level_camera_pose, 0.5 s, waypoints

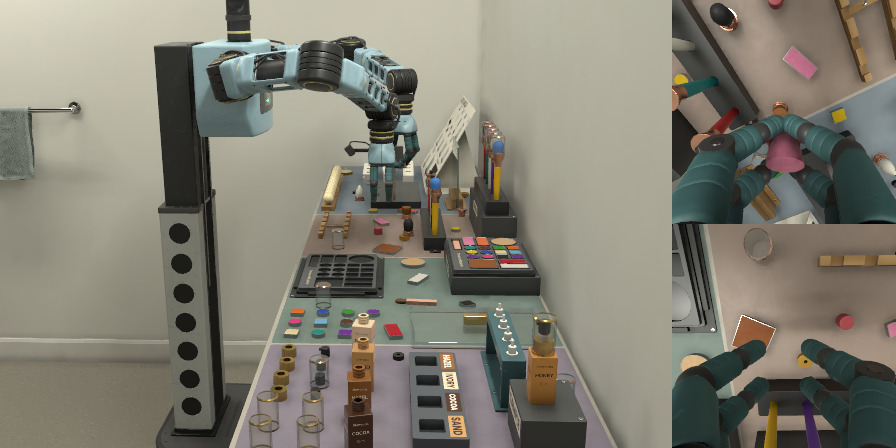R 106 473 1950, 0 100 0, 7 0 100, 28, tips 18 -22 131, 19 22 131, -19 22 131, -19 -21 131. L 172 437 2183, -1 100 0, -85 -1 53, 0, tips 19 6 131, 19 -7 131, -19 -6 131, -19 6 131. Base. Camera 1424, 0 27 96, 100 2 0
R526618738500600500507500600028t500500500i500500500m500500500r500500500 L543609796499600500415499553000t500500500i500500500m500500500r500500500 B500500500

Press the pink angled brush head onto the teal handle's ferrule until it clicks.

R526618737500600500507500600028m500500501 L559603782500600500400500501000t499492497i500513494m500511495r500489495
